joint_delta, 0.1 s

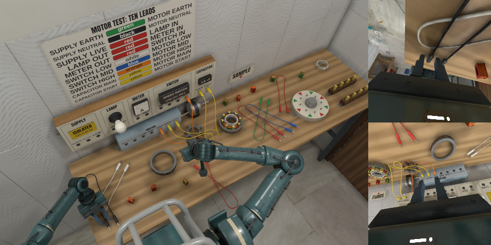R joints 118 72 -95 132 81 -83 60, 428 -268 243, 57 0 -82, -1 100 -1, 26. L joints 84 34 -101 82 117 -94 -123, 408 160 23, -56 -11 -82, 19 -98 0, 26. Torso joints 365. Base. Camera -73 21 1288, 49 -27 -83, -48 -87 -1

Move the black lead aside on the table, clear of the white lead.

L497503499510497506505500 B500500500
